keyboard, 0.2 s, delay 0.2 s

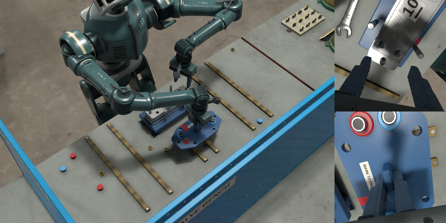R 124 1430 1009, 0 100 -1, 64 0 -77, 12. L 63 1376 1216, 0 100 0, -85 0 53, 55. Base. Camera 2364, 0 80 61, 100 0 0

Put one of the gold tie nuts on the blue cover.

R> a20 r23 w22 x12 L> d33 f9 w36 q8 x24
